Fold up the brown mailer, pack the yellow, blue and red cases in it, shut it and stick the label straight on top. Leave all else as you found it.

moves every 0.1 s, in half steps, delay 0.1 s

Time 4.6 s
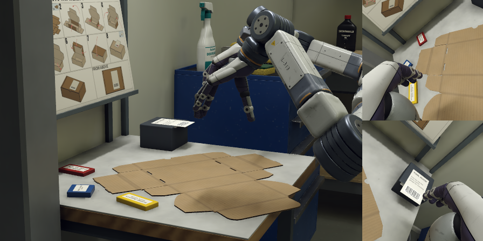C512 R529567679500600500408500540096t515488623i521606624m504606625r487607622l472604602e591540740 L524566581500600500592500460096t515512623i521394624m504394625r487393622l472396602e575566511

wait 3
Re500498502 Le500502500
Re500494502 L500502500e500502500
R500502500e500492504 Le502502500
Re498492504 Le502500500
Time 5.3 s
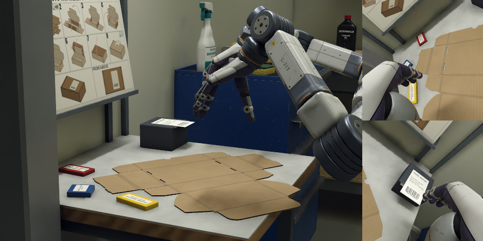C512 R529567679500600500408500540096t515488623i521606624m504606625r487607622l472604602e591540740 L524566581500600500592500460096t515512623i521394624m504394625r487393622l472396602e575566511

Re498492504 Le502500502
Re498490504 Le502502502
Re498488504 Le504502502
Re500484504 Le506500501
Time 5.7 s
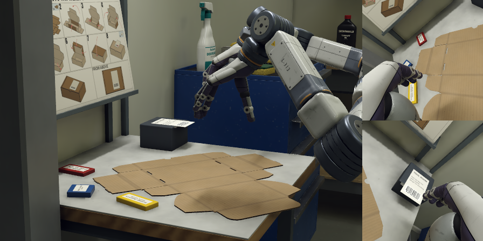C512 R529567679500600500408500540096t515488623i521606624m504606625r487607622l472604602e591537741 L524566581500600500592500460096t515512623i521394624m504394625r487393622l472396602e576566511

Re500484504 Le506500503
Re498484504 Le508500503
Re499482506 Le510500505
Re499480506 L500502500e512500505
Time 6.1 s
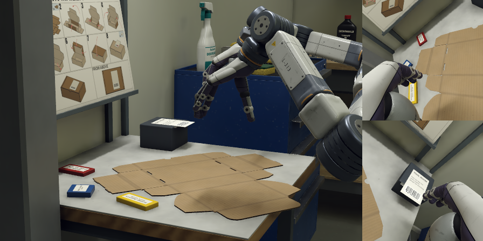C512 R529567679500600500408500540096t515488623i521606624m504606625r487607622l472604602e590534742 L524566582500600500592500460096t515512623i521394624m504394625r487393622l472396602e577566512

R500502500e500480504 Le512500505
Re500480504 Le514498505
Re500480504 Le516496505
Re500480504 Le519494506
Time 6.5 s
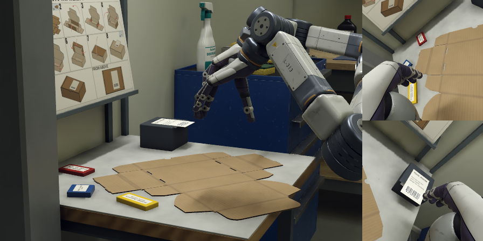C512 R529567679500600500408500540096t515488623i521606624m504606625r487607622l472604602e590530743 L524566581500600500592500460096t515512623i521394624m504394625r487393622l472396602e580566513

Re500478504 Le521494506
Re500478504 Le521492506
Re500480502 Le523490506
Re500480502 Le525488506
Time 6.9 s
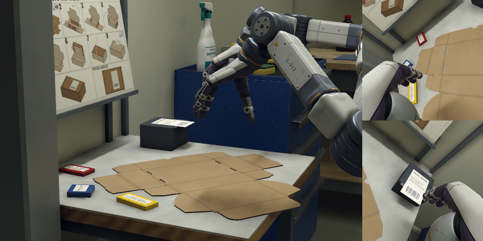C512 R529567679500600500408500540096t515488623i521606624m504606625r487607622l472604602e590527743 L524566582500600500592500460096t515512623i521394624m504394625r487393622l472396602e583565514

Re500480502 Le525488508
Re500478502 Le527486508
Re500478502 Le529484508
Re500476502 Le529480508
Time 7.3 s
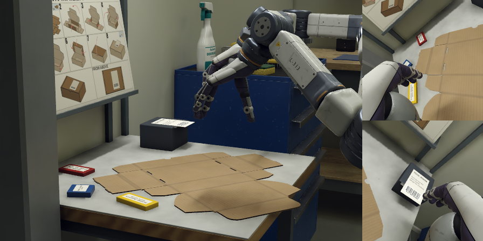C512 R529567679500600500408500540096t515488623i521606624m504606625r487607622l472604602e590523743 L524566582500600500592500460096t515512623i521394624m504394625r487393622l472396602e587562515

Re500478500 Le529480508
Re502478500 Le529478508
Re502478500 Le529476508
Re502476500 Le529474506
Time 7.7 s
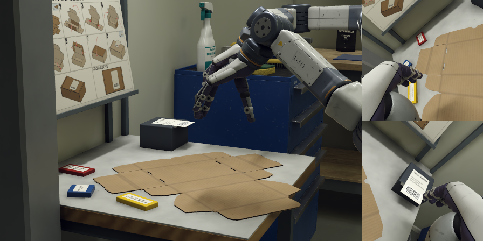C512 R529567679500600500408500540096t515488623i521606624m504606625r487607622l472604602e591517743 L524566582500600500592500460096t515512623i521394624m504394625r487393622l472396602e594557517

Re502478498 Le527474506
Re502478498 Le527474508
Re502478498 Le527472508
Re502478498 Le527470508
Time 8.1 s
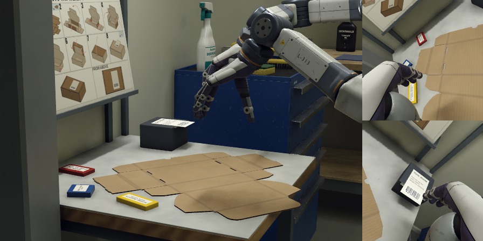C512 R529567679500600500408500540096t515488623i521606624m504606625r487607622l472604602e591514743 L524566582500600500592500460096t515512623i521394624m504394625r487393622l472396602e598553518

Re502478498 Le525470508
R500500500e502482498 Le521474506
Re502484498 Le516478505
Re502488498 Le514482505
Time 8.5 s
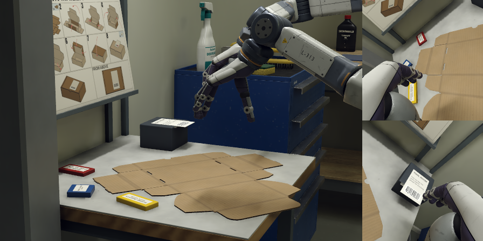C512 R529567679500600500408500540096t515488623i521606624m504606625r487607622l472604602e591510743 L524566582500600500592500460096t515512623i521394624m504394625r487393622l472396602e603547519

R500498500e502488498 L500498500e512484505
Re502490498 Le510484503
hold
Re500492498 L500498500e506490501
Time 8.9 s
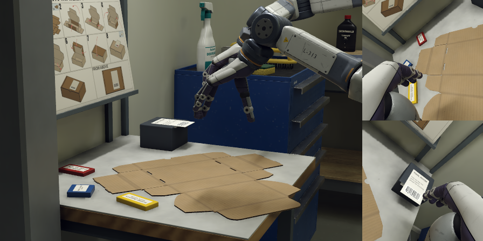C512 R529567679500600500408500540096t515488623i521606624m504606625r487607622l472604602e591508742 L524566582500600500592500460096t515512623i521394624m504394625r487393622l472396602e605544520

Le504492504
hold
hold
hold
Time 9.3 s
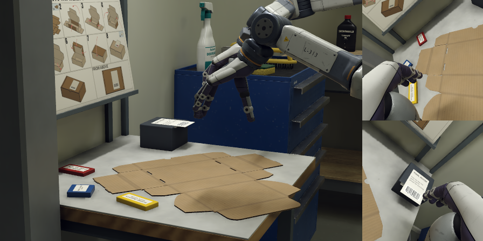C512 R529567679500600500408500540096t515488623i521606624m504606625r487607622l472604602e591506742 L524566582500600500592500460096t515512623i521394624m504394625r487393622l472396602e606542521

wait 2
R502500498498500498500
R504504496494502497500
R507510491490502495500
R511518485483504491500e504504504
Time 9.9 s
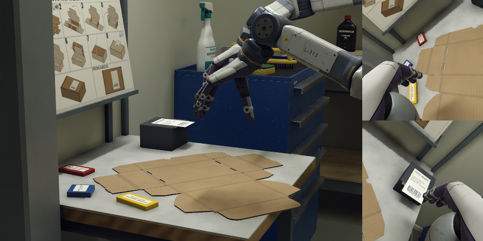C512 R530568678502600498409503541096t515488623i521606624m504606625r487607622l472604602e592507742 L524566582500600500592500460096t515512623i521394624m504394625r487393622l472396602e606542521

R516522479477506488500e504504504
R520524472470508482500e504504504
R525526466464510479500e509506509
R527524460458514477500e513510513
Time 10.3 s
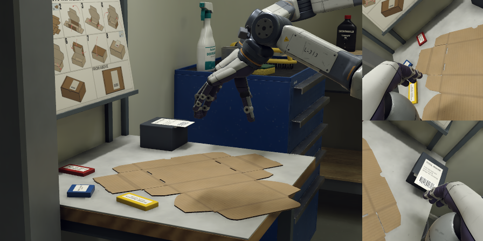C512 R533572673510598481411518543096t515488623i521606624m504606625r487607622l472604602e593508743 L524566582500600500592500460096t515512623i521394624m504394625r487393622l472396602e606542521

R528522455452518476500e515514513
R528516451446522472500e515514513
R526506446439528471500e517512515
R521496444437534469500e517512515
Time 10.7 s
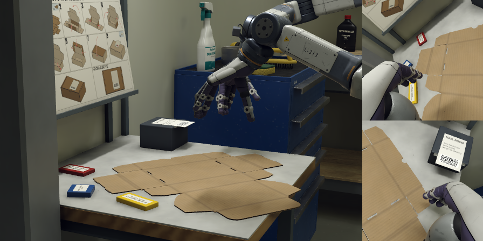C512 R539575663521583449422546543096t515488623i521606624m504606625r487607622l472604602e595510745 L524566582500600500592500460096t515512623i521394624m504394625r487393622l472396602e606542521

R517484440431542466500e519516514
R511468439427548462500e519518512
R503452438422554456500e519518512
R497436440422558450500e517516511
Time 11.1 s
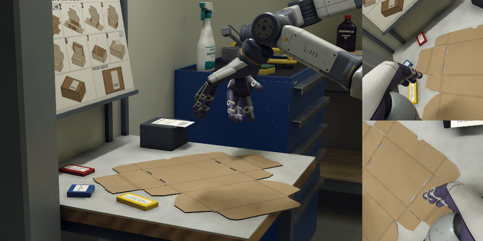C512 R542570650516545412449580532096t515488623i521606624m504606625r487607622l472604602e598513747 L524566582500600500592500460096t515512623i521394624m504394625r487393622l472396602e606542521

R493422440417564441500e517518509
R490414449416566431500e517518509
R485412459415566421500e517518507
R478414474414566413500e514518505
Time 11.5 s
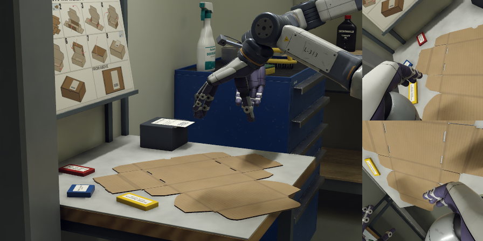C512 R538551637476487404500599487096t515488623i521606624m504606625r487607622l472604602e602517749 L524566582500600500592500460096t515512623i521394624m504394625r487393622l472396602e606542521

R471424490416566407500e517518507
R466442507418564403500e517520507
R465460519417560399500e519520506
R466480529419560394500
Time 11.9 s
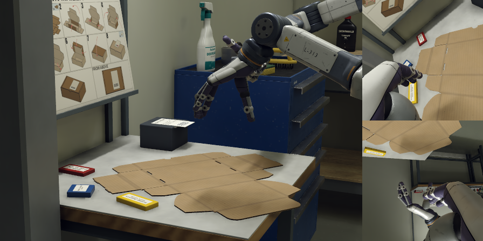C512 R531539638430473434534569436096t515488623i521606624m504606625r487607622l472604602e604519750 L524566582500600500592500460096t515512623i521394624m504394625r487393622l472396602e606542521

R471498535421558392500
R477516538425556392500
R485530539429554396500
R488538543434554403500
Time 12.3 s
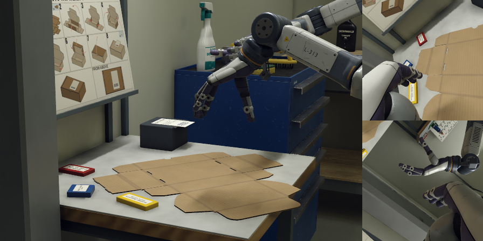C512 R524541647404512473527500404096t515488623i521606624m504606625r487607622l472604602e607522751 L524566582500600500592500460096t515512623i521394624m504394625r487393622l472396602e606542521

R486538547441556413500
R480532554452556426500e519538492
R475524560463554439500e521546486
R475526566471550446500e524556480
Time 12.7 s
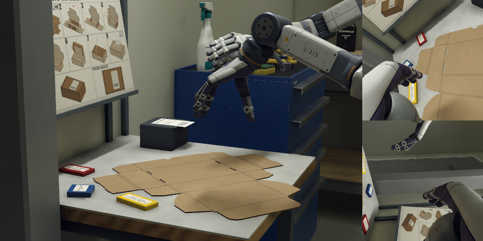C512 R521550659421562496473460413096t515488623i521606624m504606625r487607622l472604602e612530750 L524566582500600500592500460096t515512623i521394624m504394625r487393622l472396602e606542521

R484526568478542450500e526554480
R497530562482532451500e526552480
R509534555482526453500e528548480
R520534546482520455500e527542482
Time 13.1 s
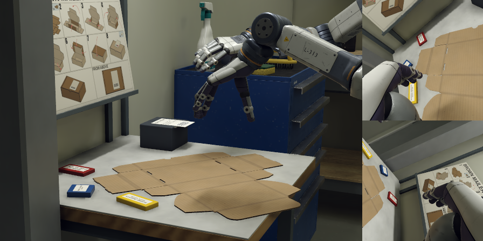C512 R521557671446584502440463429096t515488623i521606624m504606625r487607622l472604602e617540747 L524566582500600500592500460096t515512623i521394624m504394625r487393622l472396602e606542521

R527532538483514459500e527536482
R531526530485508463500e523532484
R530524524485504467500e521528484
R530518518488502471500e517524487
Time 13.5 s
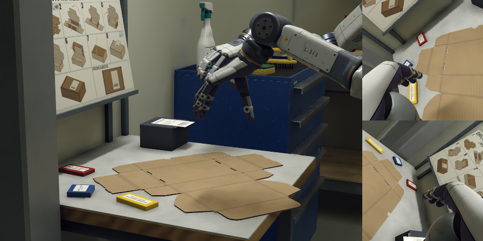C512 R526562677467594496428472436096t515488623i521606624m504606625r487607622l472604602e621545744 L524566582500600500592500460096t515512623i521394624m504394625r487393622l472396602e606542521

R525514514488502477500e515518491
R521510510491500483500e511514493
R517508509493500487500e510510495
R512504505495500490500e506506496
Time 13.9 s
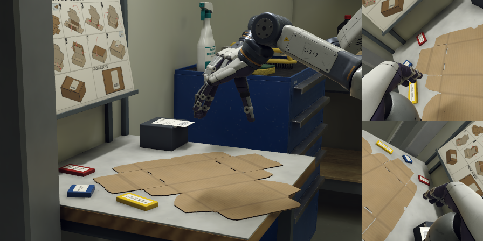C512 R532565679482598488424478439096t515488623i521606624m504606625r487607622l472604602e624549742 L524566582500600500592500460096t515512623i521394624m504394625r487393622l472396602e606542521

hold
hold
hold
Lt501500500i500499500
Lt520488503i501493497m500496500r500499500
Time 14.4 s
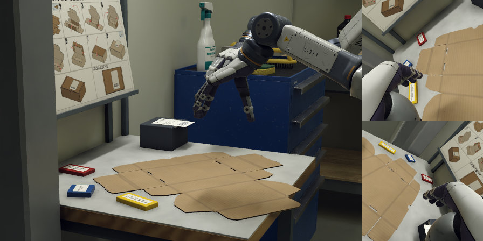C512 R533565679484598487423479439096t515488623i521606624m504606625r487607622l472604602e625550742 L524566582500600500592500460096t515512623i521394624m504394625r487393622l472396602e606542521

Lt550458495i502483492m500486497r499491497l499498499
Lt559428477i504468479m500466488r498484494l495492495
Lt535411458i505470478m500466485r496470483l491486489
Lt495420455m500471482l490485486
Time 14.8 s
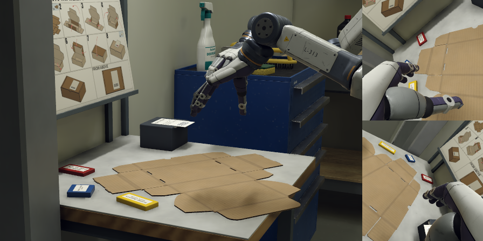C512 R533565679484598487423479439096t515488623i521606624m504606625r487607622l472604602e625550742 L524566582500600500592500460066t578447605i525368609m504363616r485376615l467389598e606542521

Lr497484488l493490490
Lt482479488i500496496m501492493r499494495l496494493
Lt493499502i496509508m500507506r499500500l499498497
Lt496515510i491539523m499547522r501529516l500510507
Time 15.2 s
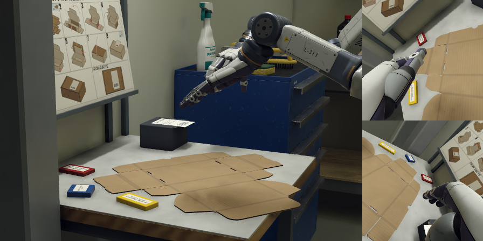C512 R533565679484598487423479439096t515488623i521606624m504606625r487607622l472604602e625550742 L524566582500600500592500460028t559398575i526362603m504348604r483359603l461379588e606542521

Lt489529513i491571524m500593504r504574512l506547517
Lt477541507i495573513m502594465r507594475l514576495
Lt468543495i499552500m503559452r506568448l515568467
Lt477530493r504529454l518534456
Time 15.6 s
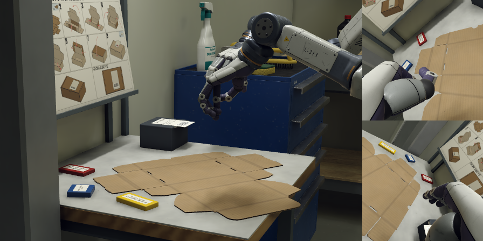C512 R533565679484598487423479439096t515488623i521606624m504606625r487607622l472604602e625550742 L524566582500600500592500460000t541430588i517438628m505450598r488448603l462446597e606542521

Lt486518495i500507498m501503490r501504480l507506473
Lt493504497m500501494r500501493
L504508498500504502500t497502499r500499496l500500497
L517536493504514506500t498502499m500500497
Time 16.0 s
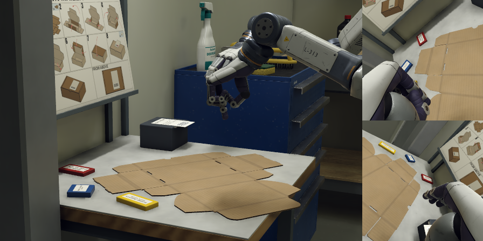C512 R533565679484598487423479439096t515488623i521606624m504606625r487607622l472604602e625550742 L524566582500600500592500460000t523454581i517451625m506457576r490460568l477461561e606542521

L533568485509524511500i500501500
L543584482511530513500
L546588480511532515500
L545588482509532515500
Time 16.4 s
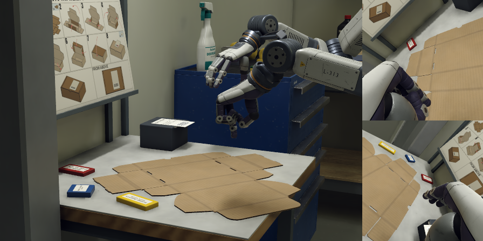C512 R533565679484598487423479439096t515488623i521606624m504606625r487607622l472604602e625550742 L530578579494600506584509446000t521456581i517452624m506457574r490459566l478461559e620543521

L543590482511532515500
L541588483511532515500
L539580481509528515500
L523550486505518510500
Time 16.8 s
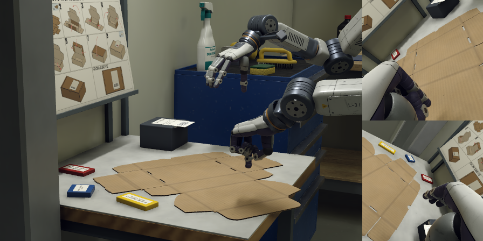C512 R533565679484598487423479439096t515488623i521606624m504606625r487607622l472604602e625550742 L539597576485598516567522429000t521456581i517453624m506457574r490459566l478461559e633535518

L510520495
L500502502
L500500502500500500500
hold
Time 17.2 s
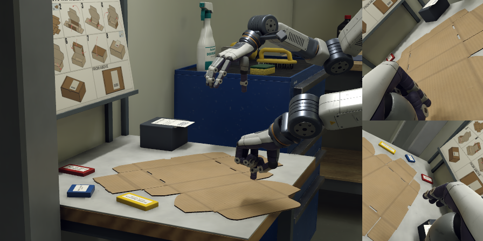C512 R533565680484598487423479439096t515488623i521606624m504606625r487607622l472604602e625550742 L540600575484597518564524427000t521456581i517453624m506457574r490459566l478461559e633534518

hold
hold
L500500502 B500501500
L502500506 B500502500
L503500508 B500504500
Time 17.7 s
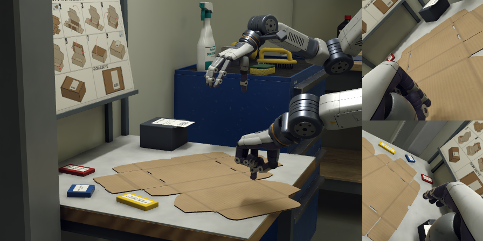C512 R533565679484598487423479439096t515488623i521606624m504606625r487607622l472604602e625550741 L540600575484597518564524427000t521456581i517453624m506457574r490459566l478461559e633535518

L505500510 B500505500
L505500512 B500506500
L505500514 B500506500
L505500516 B500508500
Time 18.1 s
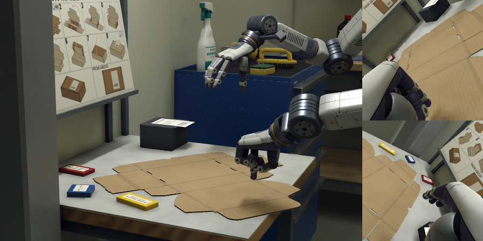C512 R532565677484598487423479439096t515488623i521606624m504606625r487607622l472604602e624550740 L540600575484597518564524427000t521456581i517453624m506457574r490459566l478461559e633535517

L507500517 B500509500
R500500500 L510500519 B500510500
L510500519 B500510500
L510500523 B500512500
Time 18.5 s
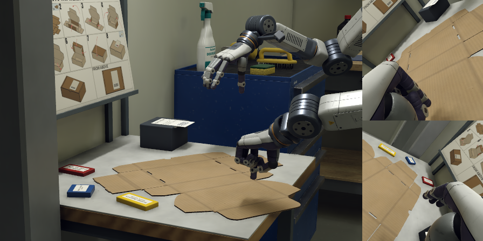C512 R530565673484598487423479439096t515488623i521606624m504606625r487607622l472604602e622550736 L540599575484597518564524427000t521456581i517453624m506457574r490459566l478461559e632536514

L510500525 B500513500
L510500527 B500513500
L512500527 B500514500
L512500529 B500515500
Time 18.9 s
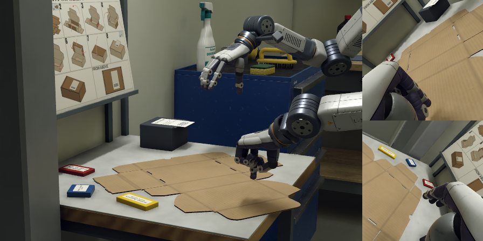C512 R529565669484598487423479439096t515488623i521606624m504606625r487607622l472604602e621550732 L540599576484597518564524427000t521456581i517453624m506457574r490459566l478461559e632538512

L515500531 B500516500
L513500531 B500516500
L515502533 B500517500
L515500535 B500517500
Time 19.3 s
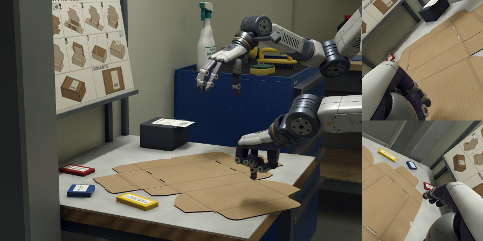C512 R526565663484598487423479439096t515488623i521606624m504606625r487607622l472604602e618550726 L540600575484597518564524427000t521456581i517453624m506457574r490459566l478461559e632541510

L515500535 B500517501
L515500535 B500517501
L515500535 B500518500
L515500537 B500518500
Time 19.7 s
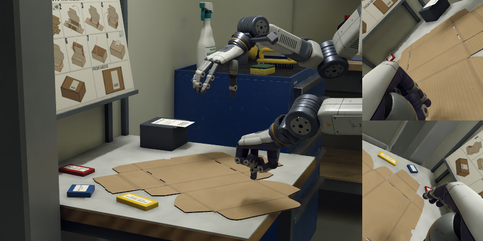C512 R523565656484598487423479439096t515488623i521606624m504606625r487607622l472604602e614550718 L540600576484597518564524427000t521456581i517453624m506457574r490459566l478461559e632546508

L515500535 B500518500
L515500535e517520535 B500518500
L517500535e519520535 B500518500
L515500535e517518533 B500518500
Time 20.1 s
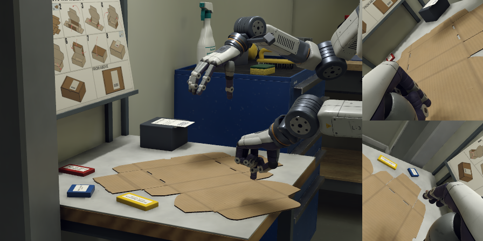C512 R520565650484598487423479439096t515488623i521606624m504606625r487607622l472604602e612549713 L540600576484597518565524427000t521456581i517453624m506457574r490459566l478461559e632549507

L515500537e515518531 B500518500
L515500535e515516531 B500518500
L515500533e515514531 B500517500
L515498533e515512531 B500517500
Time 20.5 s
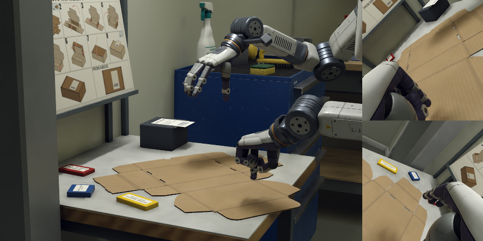C512 R517565643484598487423479439096t515488623i521606624m504606625r487607622l472604602e609550706 L540600576484597518565524427000t521456581i517453624m506457574r490459566l478461559e632553507

L515500533e513512531 B500516500
L515500533e513512531 B500516500
L512500529e512510529 B500515500
L510500527e512508527 B500514500
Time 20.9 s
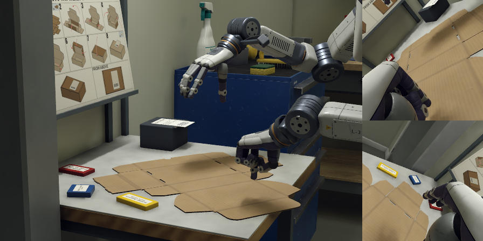C512 R514565636484598487423479439096t515488623i521606624m504606625r487607622l472604602e606550698 L540599576484597518565524427000t521456581i517453624m506457574r490459566l478461559e632556506

L512500525e510506525 B500513500
L512500527e510506523 B500513500
L512500525e510506523 B500512500
L508500521e510504521 B500511500
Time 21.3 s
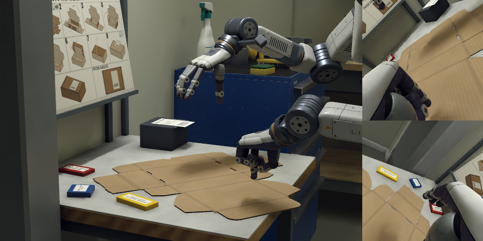C512 R512565631484598487423479439096t515488623i521606624m504606625r487607622l472604602e604550693 L540600576484597518565524427000t521456581i517453624m506457574r490459566l478461559e632557506

L508500519e508504519 B500510500
L507500517e507502517 B500509500
L507500515e507504515 B500507500
L505498514e505502514 B500507500
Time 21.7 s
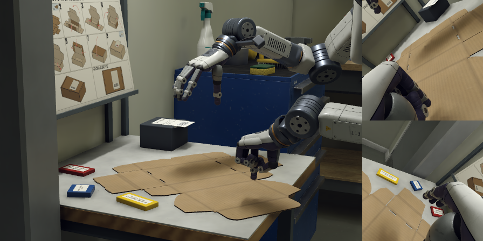C512 R511565628484598487423479439096t515488623i521606624m504606625r487607622l472604602e602550691 L540600576484597518565524427000t521456581i517453624m506457574r490459566l478461559e632557506

L505500512e505502512 B500506500
L505500510 B500505500
L503502508 B500503501
L502500506 B500502500
